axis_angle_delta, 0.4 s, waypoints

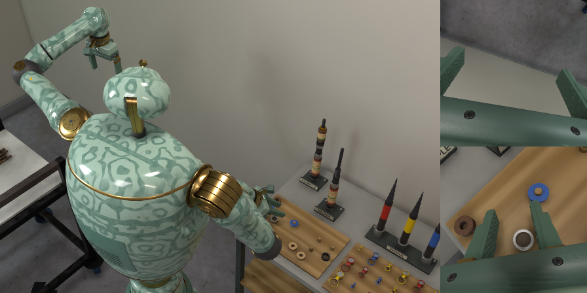R 447 -239 68, 54 -54 -65, -70 -72 1, 38. L 372 460 478, 0 0 -100, 0 100 0, 110. Base. Camera -656 -718 1536, 60 40 -69, 55 -84 -1

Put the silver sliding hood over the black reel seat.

right position: -1.4 1.2 -1.1; rotation: 0.03 -0.25 0.97 0.6
left position: 0.0 0.0 0.0
base: 0.0 0.0 0.0
